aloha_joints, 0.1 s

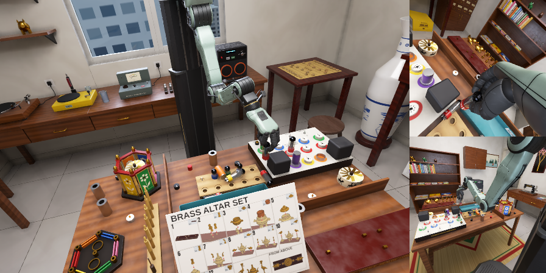R joints 15 20 101 7 -85 -11, 668 -116 233, 0 -1 -100, 100 -5 0, 20, tips 20 36 148, 31 76 149, 8 76 150, -13 51 68. Torso joints 718. Base. Camera 1174 -711 818, -71 42 -56, 56 82 -10
[0.268, 0.355, 1.755, 0.124, -1.481, -0.186, 0.18, 0.020, 0.036, 0.148, 0.031, 0.076, 0.149, 0.008, 0.076, 0.150, -0.013, 0.051, 0.068, 0.718, 0.000, 0.000, 0.000]

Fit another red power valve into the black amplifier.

[0.163, 0.361, 1.772, 0.061, -1.492, -0.084, 0.05, 0.023, 0.071, 0.134, 0.029, 0.060, 0.144, 0.007, 0.059, 0.141, -0.013, 0.050, 0.068, 0.718, 0.000, 0.000, 0.000]
